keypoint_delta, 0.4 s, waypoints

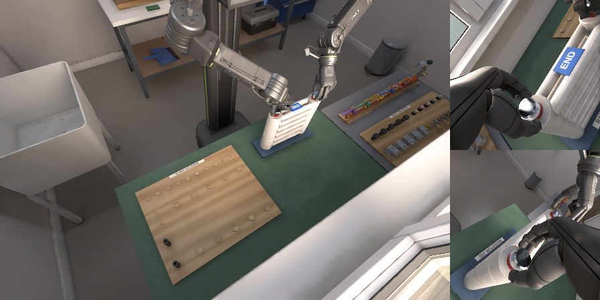R 212 611 576, -1 100 -1, 73 1 68, 34, tips 12 16 104, 20 63 105, 6 63 105, -9 34 55, -18 33 49. L 388 611 674, -1 100 2, -10 -2 100, 34, tips 13 -16 104, 20 -63 105, 5 -63 105, -8 -34 55, -18 -33 50. Base. Camera 1642, 2 84 54, 100 -2 0

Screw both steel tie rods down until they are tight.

R500499500527500482480499521t500500500i500500500m500500500r500500500l500500500 L501500501470500488531499503t500500500i500500500m500500500l500500500 B500500500
